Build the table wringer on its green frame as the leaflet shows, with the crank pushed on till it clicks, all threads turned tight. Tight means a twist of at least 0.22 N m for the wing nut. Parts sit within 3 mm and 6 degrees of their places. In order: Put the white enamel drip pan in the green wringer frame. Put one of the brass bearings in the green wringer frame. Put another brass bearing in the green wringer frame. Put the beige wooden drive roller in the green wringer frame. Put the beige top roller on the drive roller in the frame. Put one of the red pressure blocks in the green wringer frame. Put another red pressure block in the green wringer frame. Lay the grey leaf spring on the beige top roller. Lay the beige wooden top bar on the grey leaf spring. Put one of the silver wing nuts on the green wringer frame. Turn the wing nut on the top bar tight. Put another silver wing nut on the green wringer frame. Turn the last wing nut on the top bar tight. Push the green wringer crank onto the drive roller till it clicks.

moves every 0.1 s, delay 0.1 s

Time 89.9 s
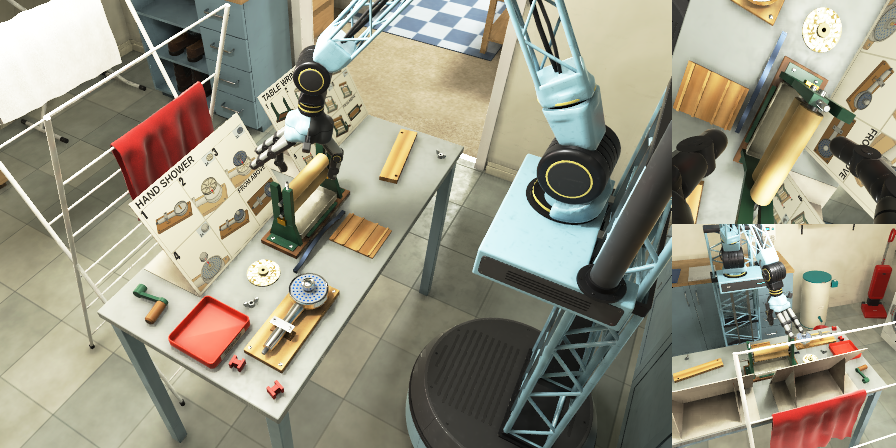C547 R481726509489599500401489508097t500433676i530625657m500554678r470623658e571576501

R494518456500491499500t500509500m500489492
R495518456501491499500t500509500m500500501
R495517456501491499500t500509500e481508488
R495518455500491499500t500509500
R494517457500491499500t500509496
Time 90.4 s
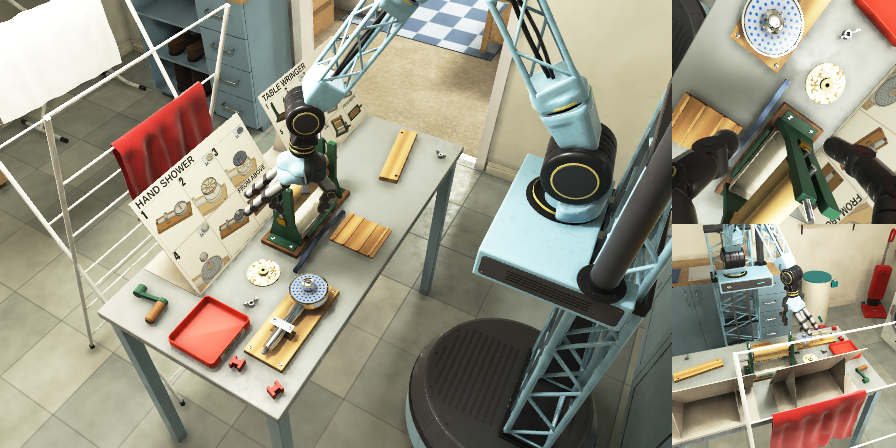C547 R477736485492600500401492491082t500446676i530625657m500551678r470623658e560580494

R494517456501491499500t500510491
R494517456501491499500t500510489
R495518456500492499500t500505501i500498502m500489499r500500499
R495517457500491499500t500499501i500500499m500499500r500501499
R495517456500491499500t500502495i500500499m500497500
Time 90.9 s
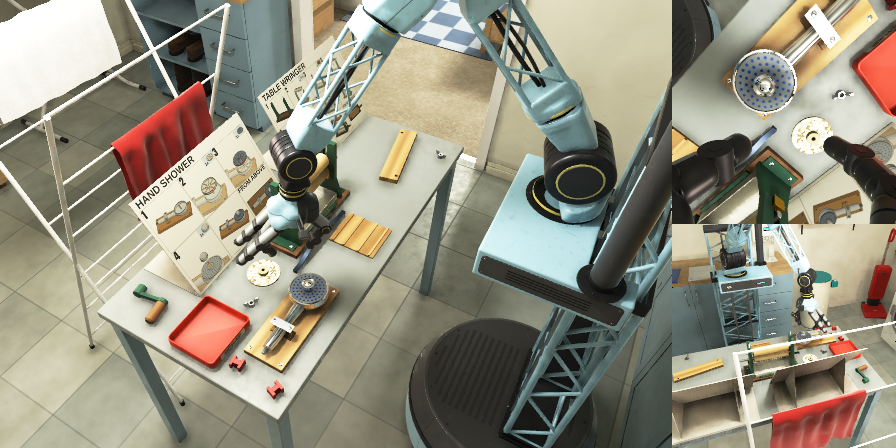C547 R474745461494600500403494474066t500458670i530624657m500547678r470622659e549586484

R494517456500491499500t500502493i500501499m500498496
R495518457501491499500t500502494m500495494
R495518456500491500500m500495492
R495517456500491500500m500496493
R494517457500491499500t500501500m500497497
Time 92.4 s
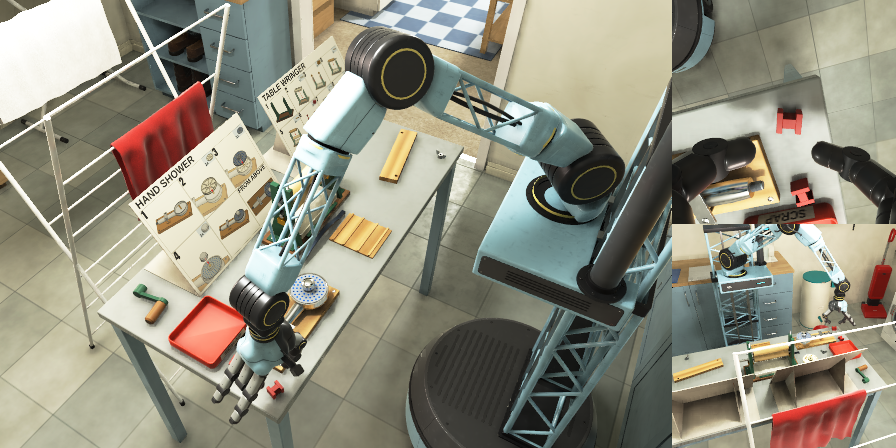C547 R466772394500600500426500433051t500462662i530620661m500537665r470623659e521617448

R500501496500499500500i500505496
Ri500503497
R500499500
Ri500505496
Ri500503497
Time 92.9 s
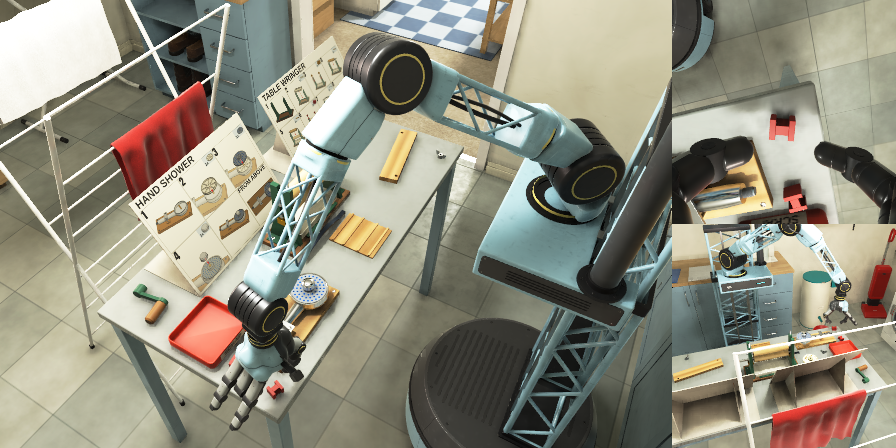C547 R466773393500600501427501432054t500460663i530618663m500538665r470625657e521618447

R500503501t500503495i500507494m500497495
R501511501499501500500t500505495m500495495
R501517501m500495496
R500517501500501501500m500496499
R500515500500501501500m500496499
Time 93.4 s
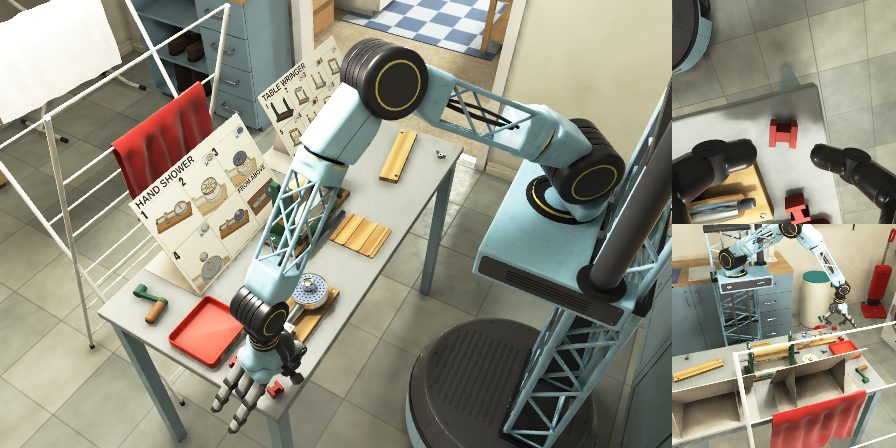C547 R466779393500600500426500433044t500465658i530624657m500533660r470625657e519622446

R501512500t500501500m500496500
R500510501t500502501
R500506500
R501503500t500503500
hold
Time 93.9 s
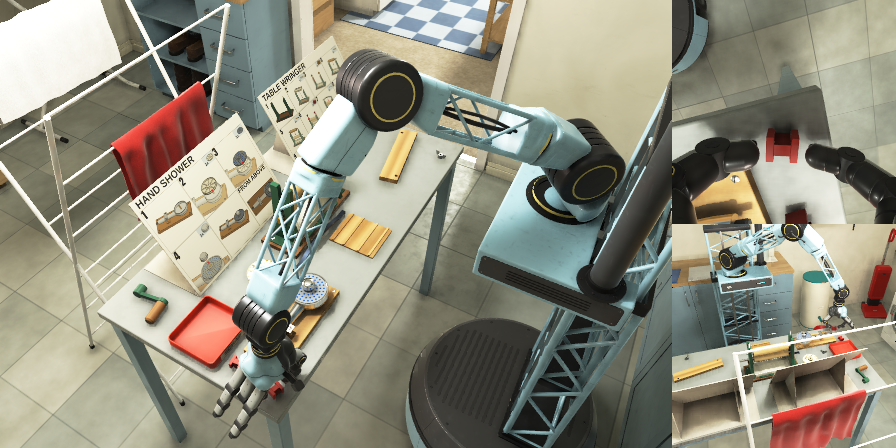C547 R466783393500600500425500434039t500467658i530625657m500529660r470625657e518625445

Rt500502500
Rm500498500
Rt500504500m500495500
Rt500505500m500495500
Rm500495500
Rt500504500m500495500
Rt500503500m500495500
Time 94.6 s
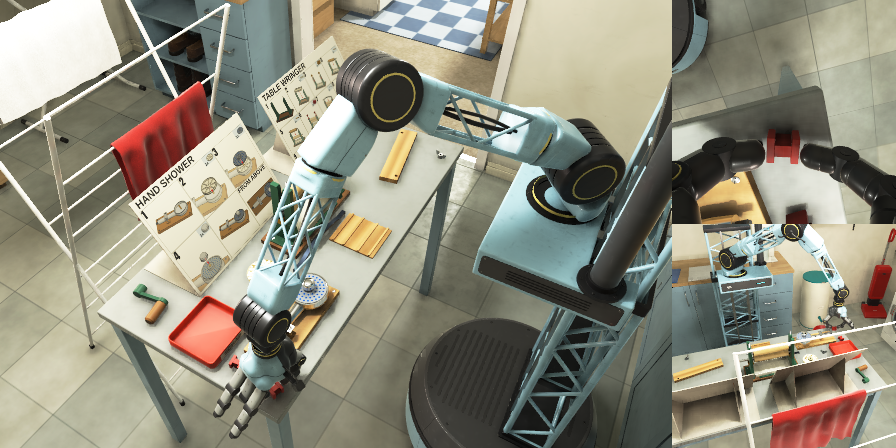C547 R466784393500600500425500434028t500472658i530625657m500523660r470625657e518625444

Rt500503500m500495500
Rt500500499m500498499
Rt500501498i500497502m500496497r500496504
Ri500494505m500495497r500493506
Rt500504499i500492506m500495498r500493506
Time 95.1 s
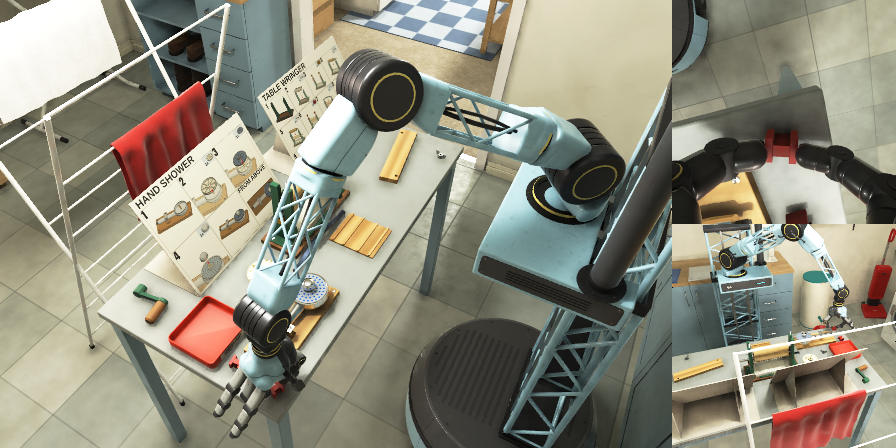C547 R466784393500600500425500434023t500473657i530621660m500520659r470622660e518625444

Ri500492506r500492506
Ri500492506r500492506
Rt500503499i500492505r500492506
Rt500504498i500492505m500495498r500492505
R500499500i500492505r500493505
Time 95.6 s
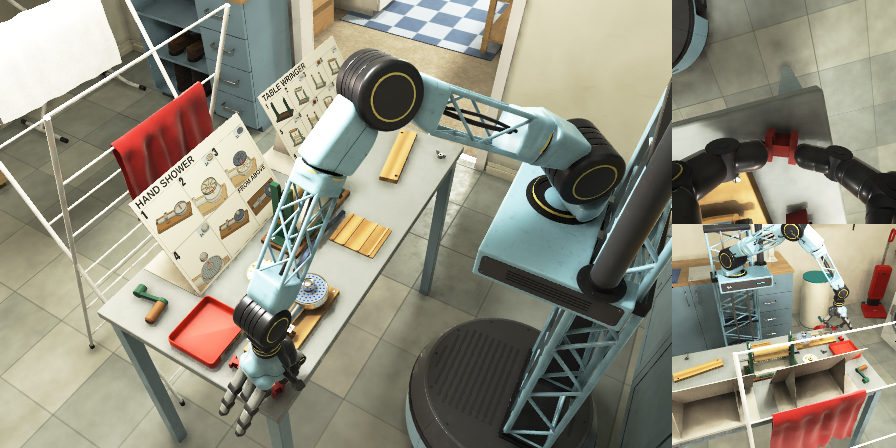C547 R466783393500600500425500434022t500474658i530610668m500519659r470611668e518625445

R500489500i500492505r500493504
R500476501500499500500i500492505r500493504
R500462504500497500500i500491504r500496502
R499456509500497499500i500493503r500496502
R500461523501497499500
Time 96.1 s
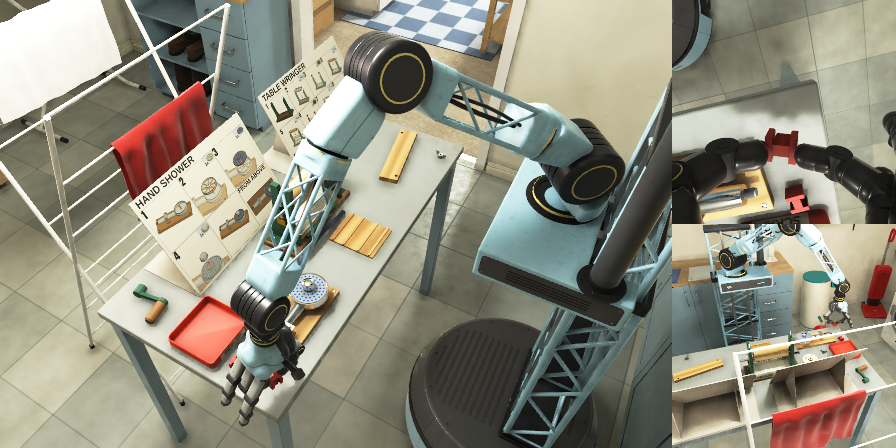C547 R466769395500600500427500431022t500474658i530597675m500519659r470602673e523615449

R500469538501496499500i500498501r500496502
R499476546501496499500
R499479549501497499500
R499480549501497499500r500498501e511485536
R499480549501497499500
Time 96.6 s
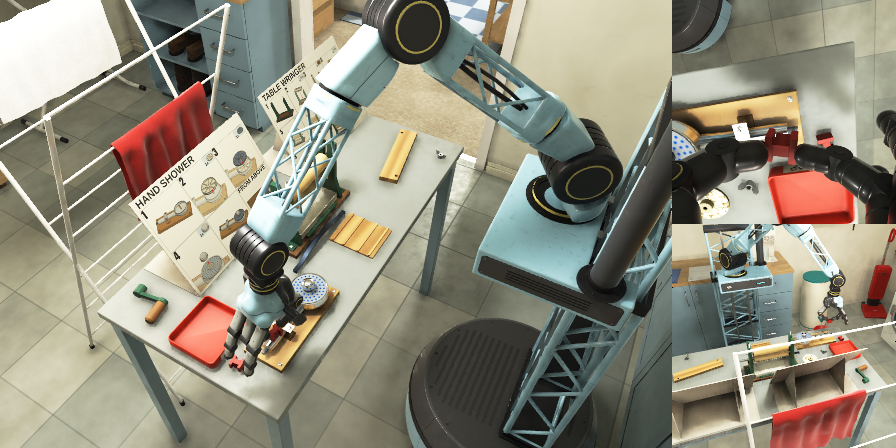C547 R465756416500600501432501427022t500474658i530595676m500519659r470598675e528605462

R500480549501497499500
R500480548501497499500
R500480548501497499500
R499480549501497499500
R499480549501497499500
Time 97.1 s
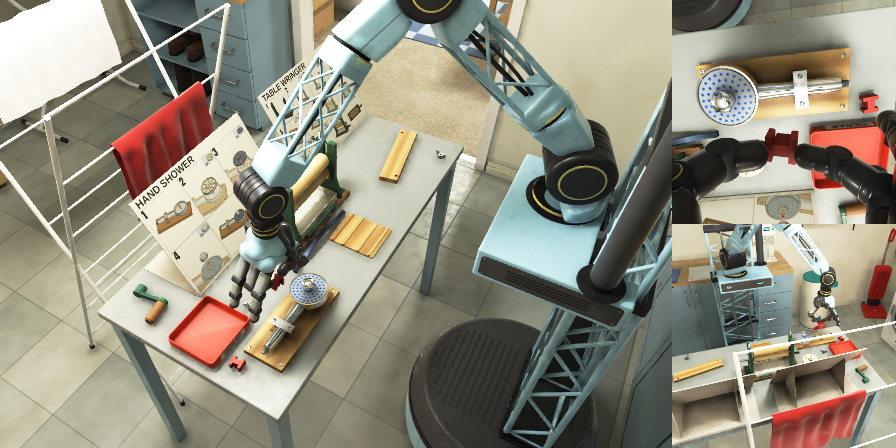C547 R465744445501600503437503422022t500474658i530595676m500519659r470597676e538595483

R499480549501497499500
R499480549501497499500
R499480548501497499500
R499481548501497499500
R499480548501497499500
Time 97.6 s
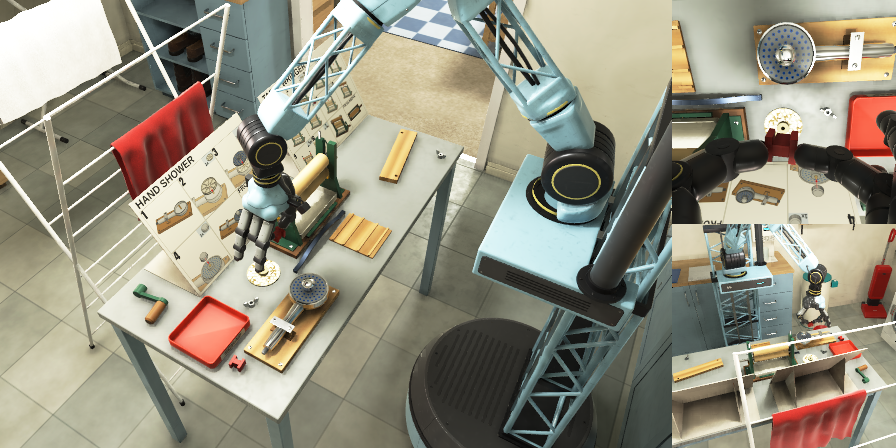C547 R465734469502600504442504419022t500474658i530595676m500519659r470597676e546591494

R500480549501497499500
R500480549501497499500
R500481548501497499500e514496522
R499482547501497499500
R499490540501497499500
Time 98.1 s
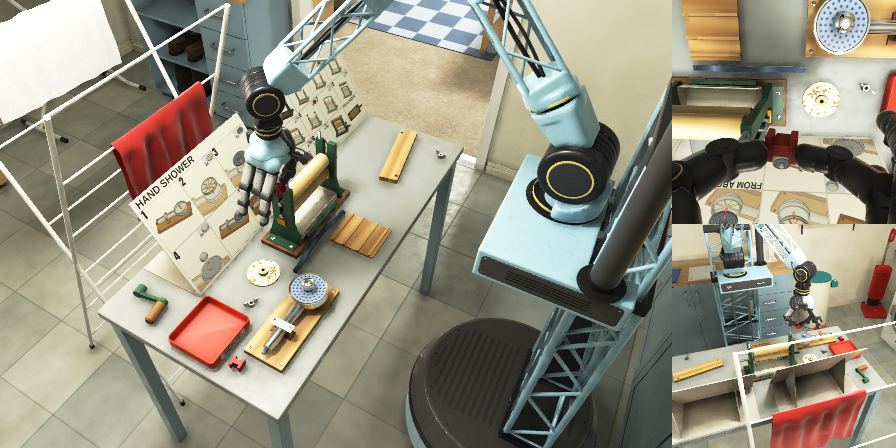C547 R465723498503600505447506415022t500474658i530595676m500519659r470597676e556587508

R500499529501497499500
R500508516
R500513506
R500514500
R500513499
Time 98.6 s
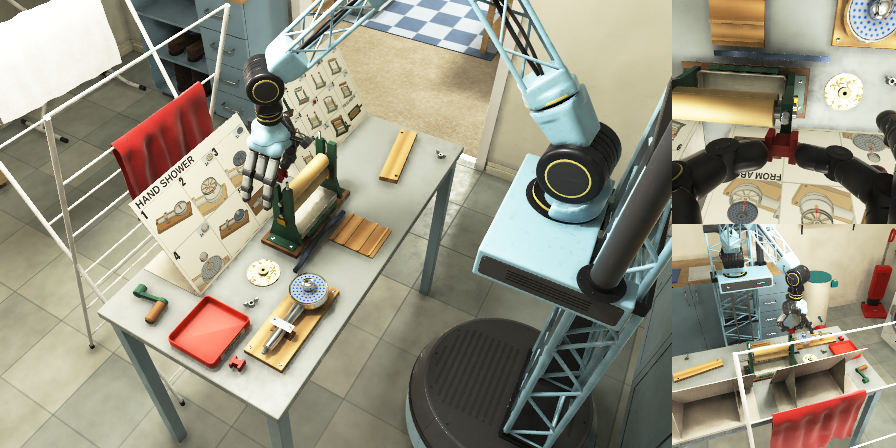C547 R465726506503600506450507414022t500474658i530595676m500519659r470597676e556589511

R500509500
R500504500
R500501500
hold
R500500500
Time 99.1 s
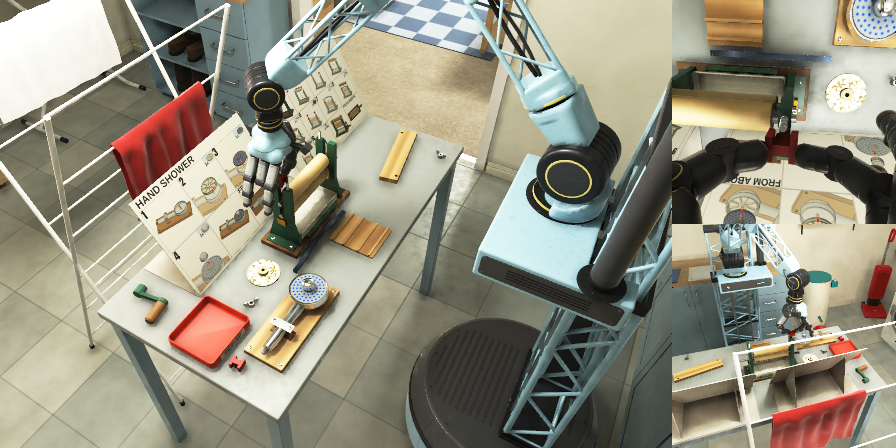C547 R465729506503600506450507414022t500474658i530595676m500519659r470597676e554590512

hold
hold
R500503500500499500500
R500506499
R500506499501499500500
R500504500
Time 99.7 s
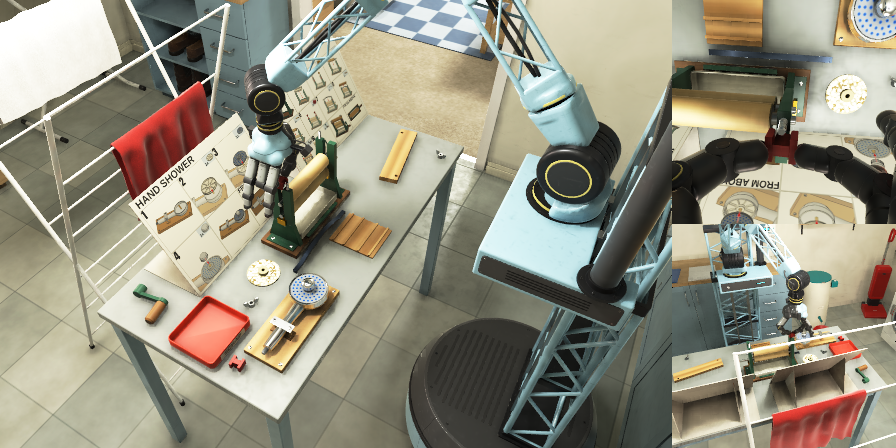C547 R464731506503600507451508413022t500474658i530595676m500519659r470597676e553591511

hold
R501501501m500496499r500499500
R500501500
R500501499
R500502500r500499500
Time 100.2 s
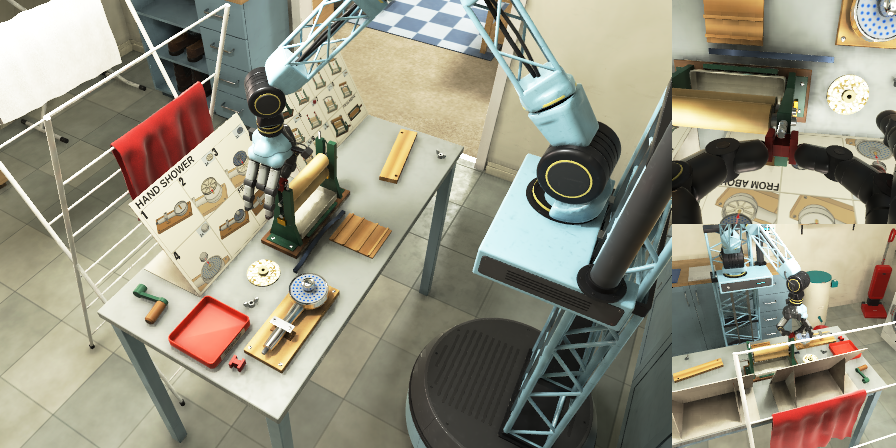C547 R464732506503600507451508413022t500474658i530595676m500519660r470596676e552591511

hold
R500501500
Rt500505498m500494499
hold
hold
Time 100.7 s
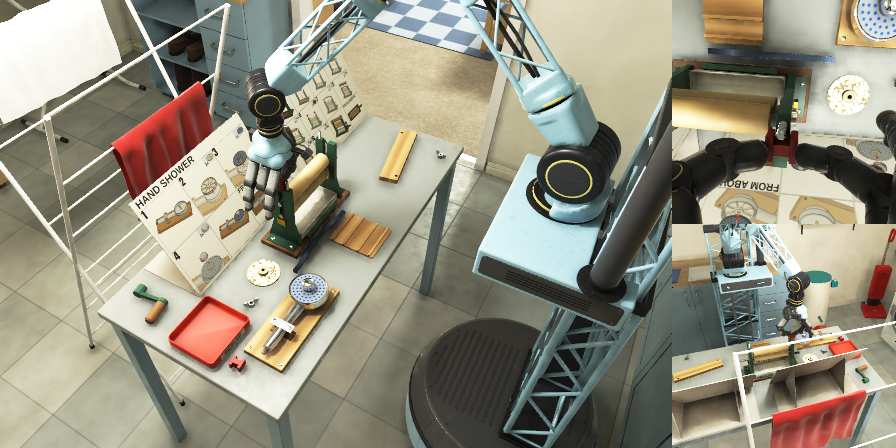C547 R465733506503600507451508413022t500474658i530595676m500519660r470595676e552592511

R500510500
R500520500
R500521500
R500516499
R500511498
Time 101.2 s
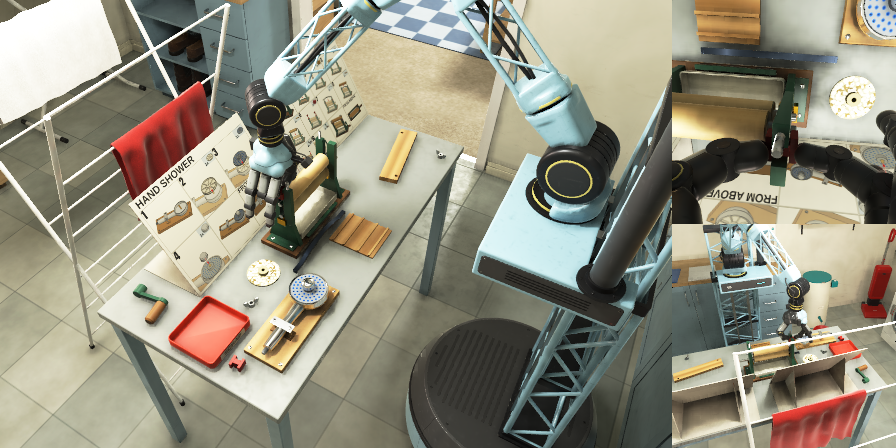C547 R464740506504600507451508413022t500474658i530595676m500519661r470595676e549595512

R500508499
R500504499
hold
hold
Rt500504498m500496498
Rt500501499m500499499
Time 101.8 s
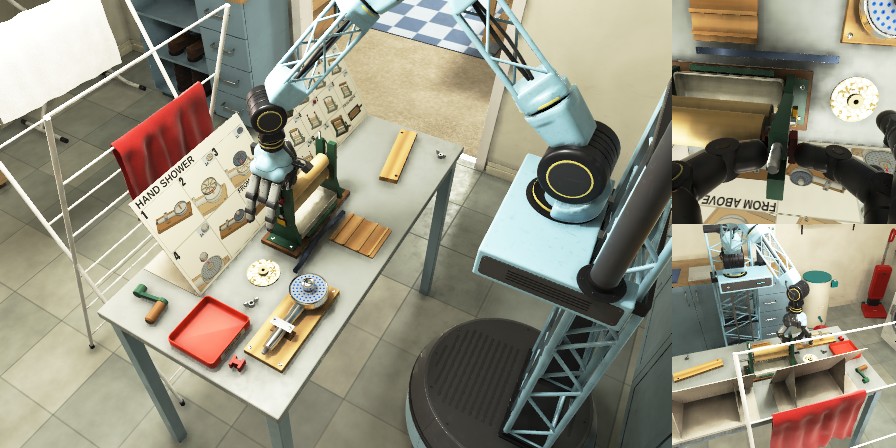C547 R464743506503600507451508413022t500474658i530595676m500519661r470595676e547596512

Rt500499500m500501500
hold
Rt500499500m500501500
R500500500t500499500m500502500
Rt500497500m500504500
Rt500493501i500510495m500508500r500510495
Rt500493500i500517491m500508500r500519489
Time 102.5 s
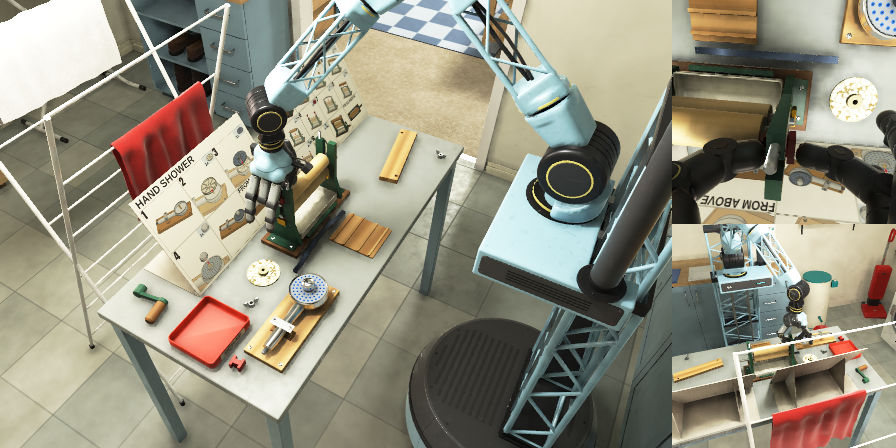C547 R464743505503600507451508413026t500472658i530595676m500521661r470595676e547596512

Rt500496500i500517490r500520488
Rt500500499i500516489m500503499r500519488
Rt500502499i500513490r500513491
Rt500502500i500510493r500508494
Ri500506495r500504497
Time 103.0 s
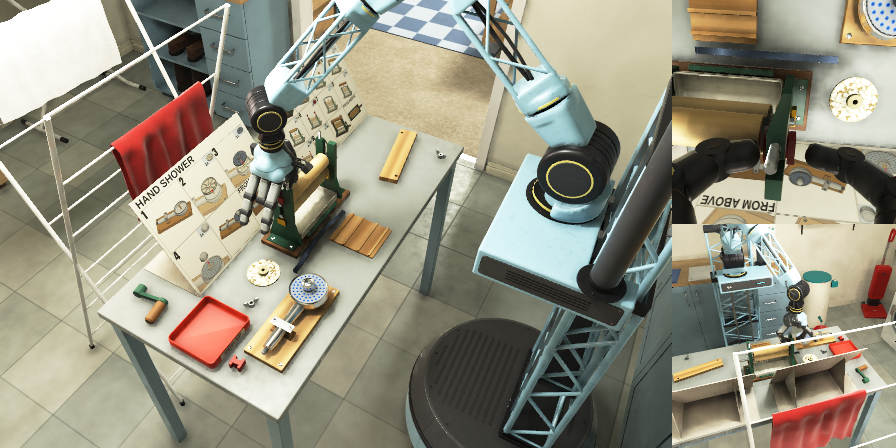C547 R464743505503600507451508413038t500467657i530617663m500529660r470620661e547596512

Ri500503497
Ri500501499
Ri500505496r500501499
Ri500505496r500502498
hold
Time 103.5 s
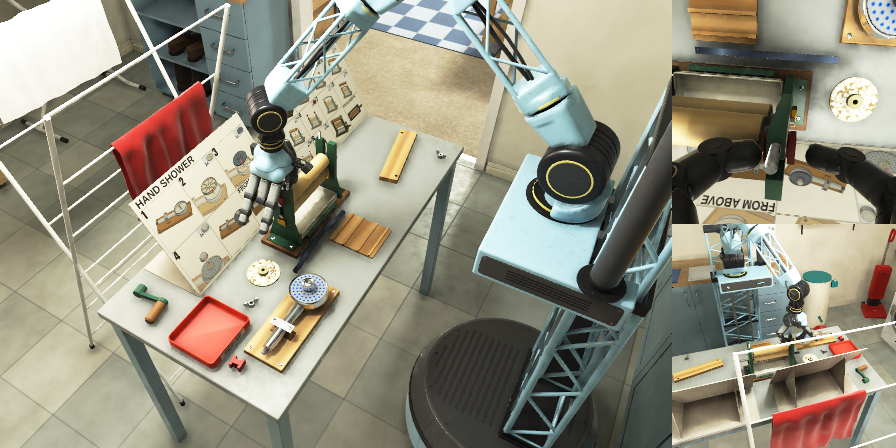C547 R464743505503600507451508413038t500468658i530623658m500529660r470623659e547596512

R500497500t500501500m500499500r500502498
R500486500500496500500t500502499i500499500m500497499r500501499
R500472500499490500500t500501500i500501499m500499500r500502498
R501459500499486499500t500502499i500501499m500498499r500502498
R500455498500484499500t500500501i500505496m500500501r500504497
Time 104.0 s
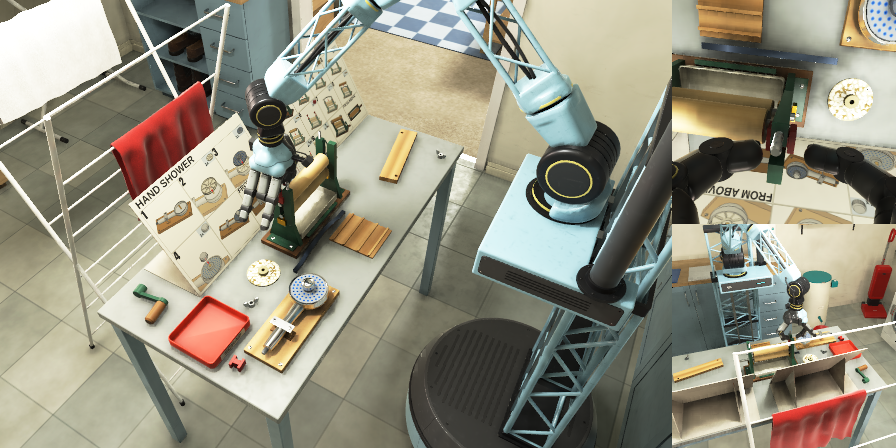C547 R464734505503600507460507409035t500469658i530621660m500528659r470622660e553592513

R497467488500482500500
R494485475500482500500i500503497m500501501r500502498
R491505464500482499500r500501499
R490518456500482499500e480513494
R490523453500482499500e476516492
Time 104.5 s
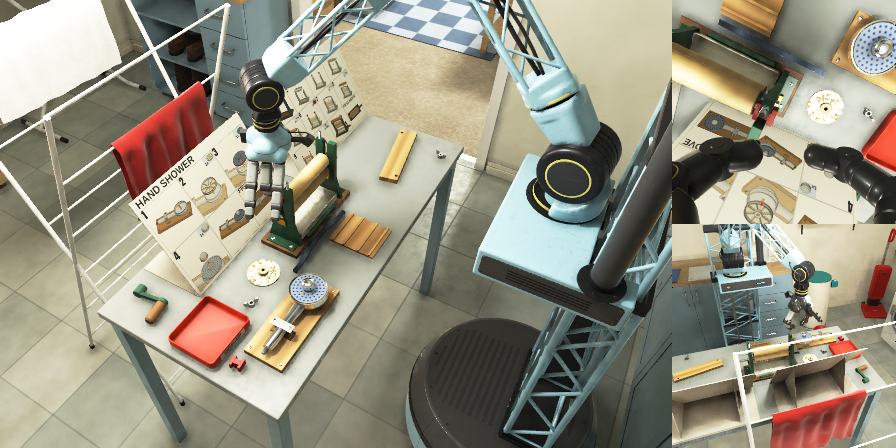C547 R462724496501600508489508401035t500469658i530625657m500528660r470625657e555589510

R490522453500483500500e476516489
R490522452500483500500
R490522453500482500500
R490522453500482500500
R491522453500482500500
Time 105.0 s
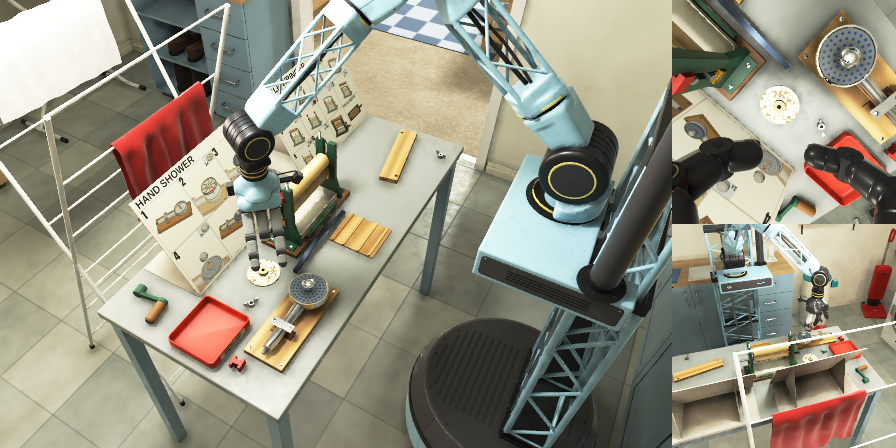C547 R456737468500600508526508404035t500469658i530625657m500528660r470625657e538601502

R490522453500482501500
R490522453501482501500
R490522453501482500500
R490522453500482500500
R490523454500482500500
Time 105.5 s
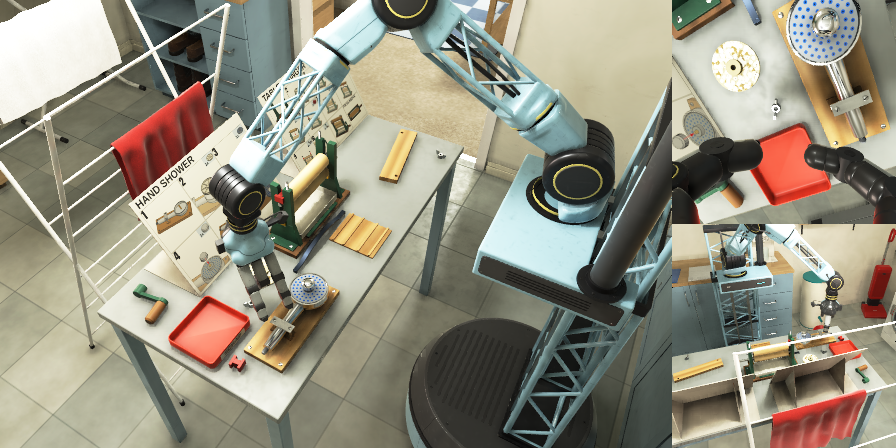C547 R451748445497600509554509416035t500469658i530625657m500528660r470625657e527610493

R491522453501482501500e478527477
R491522452501482501500e480527476
R490523454501483500500
R491524459501483500500
R493525466501484500500
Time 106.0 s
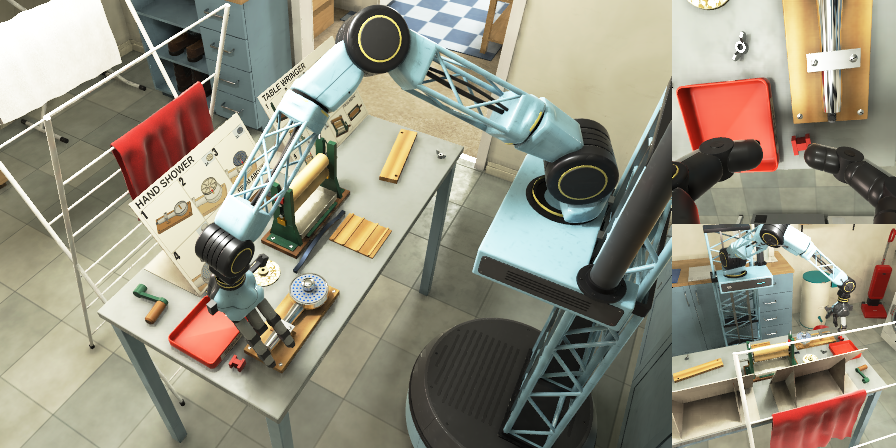C547 R445762417495599510581510442035t500469658i530625656m500528660r470625657e513629477

R496524480500487501500
R499521492500491501500
R500513499500495501500
R500505500
hold
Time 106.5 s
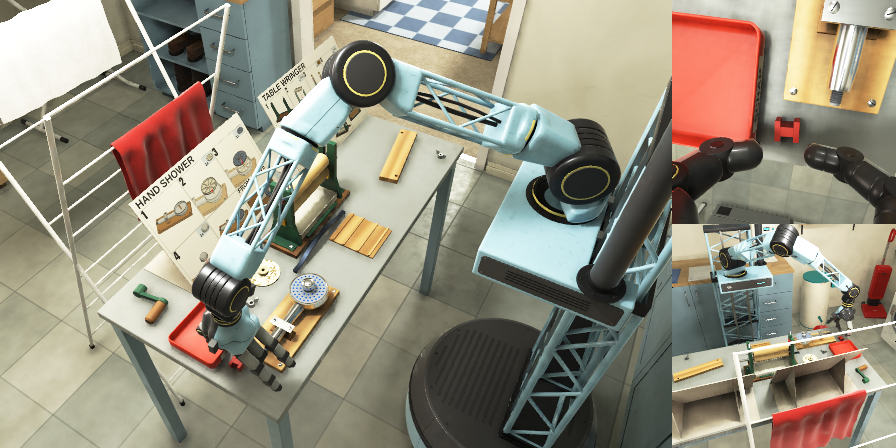C547 R443773409493599510590510457035t500469658i530625656m500528660r470625657e510636472

hold
R500500500500499500500
hold
hold
R502509500
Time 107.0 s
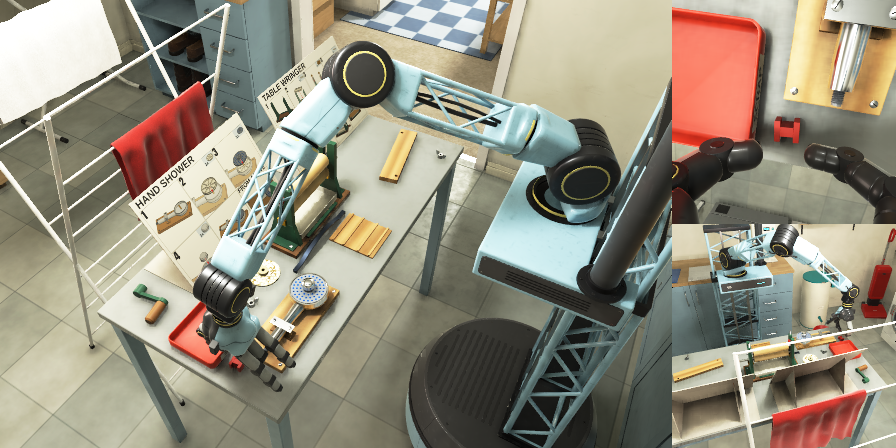C547 R443773409493599510590511458035t500469658i530625656m500528660r470625657e510636472

R503517500
R503518500499500500500
R502514499
R501511500
R500511500
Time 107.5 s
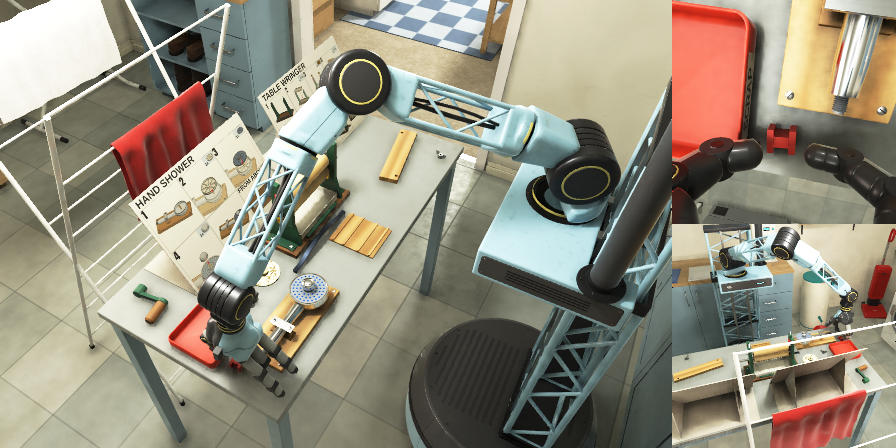C547 R444781409493599509590510458035t500469658i530625656m500528660r470625657e508640471

R500508500
hold
R500502500
hold
hold
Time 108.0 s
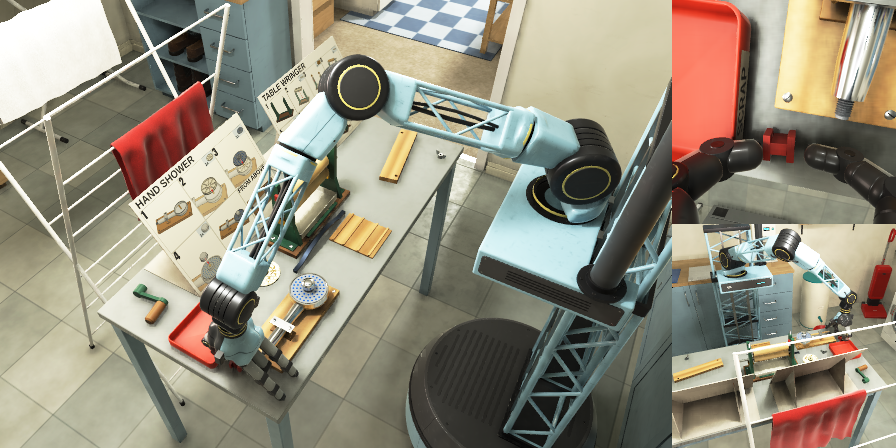C547 R444783409492599509590511458035t500470658i530625656m500528660r470625657e508641470

Rt500502500m500498500
Rt500505500m500495500
Rm500495500
Rt500504500m500495500
Rt500503500m500495500
Rt500503500m500495500
